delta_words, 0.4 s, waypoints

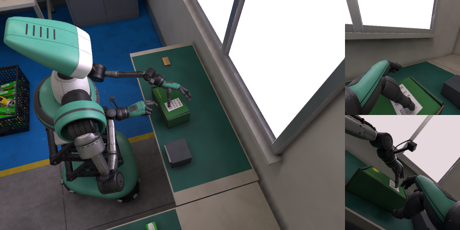R -80 1195 761, 60 77 22, 71 -64 29, 70, tips 15 5 125, 24 89 125, 6 89 125, -10 40 66, -21 39 60. L 79 1190 813, 36 70 -62, -93 34 -15, 96, tips 14 13 123, 21 -106 124, 4 -107 125, -13 -107 122, -28 -104 102. Base. Camera 1323, 3 85 52, 100 -4 0

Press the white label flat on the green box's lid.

R down 1 tipaway 0 open 1t500500500i500500500m500500500r500500500l500500500 L left 4 down 1 away 1 tipaway 0t501500500i500500500m500500500l500500500 B500500500
